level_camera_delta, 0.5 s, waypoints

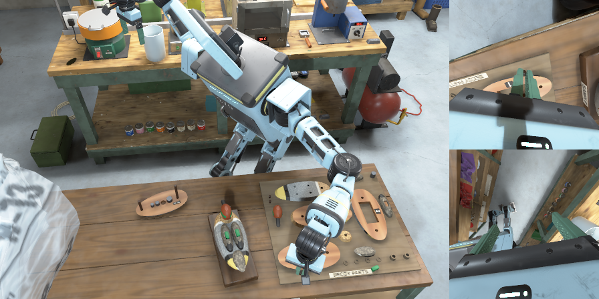R -390 777 1354, 0 100 0, -69 0 72, 110. L 236 1153 500, 1 100 0, -91 0 41, 7. Base. Camera 1221, -1 74 67, 100 1 0

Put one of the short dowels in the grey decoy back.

R500500500 L500493500500500500493 B501498504
